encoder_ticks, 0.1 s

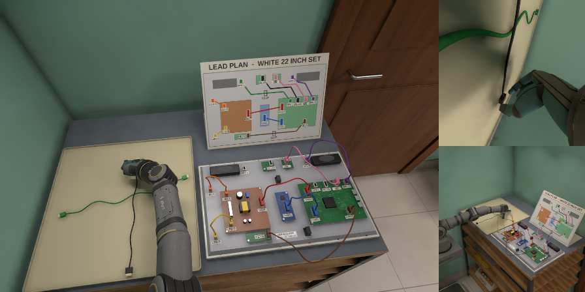R joints 12 74 33 41 -143 -32 29, 762 111 861, 82 3 -57, -2 100 2, 16, tips 13 19 104, 13 59 106, 5 36 62. Torso joints 487. Base. Camera 258 -111 1601, 58 -7 -81, -12 -99 0
2185,2890,2421,2520,423,1682,2382,16,13,19,104,13,59,106,5,36,62,487,0,0,2048

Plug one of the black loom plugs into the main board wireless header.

2178,2898,2401,2512,458,1674,2358,16,13,19,104,12,59,105,5,36,62,487,0,0,2048
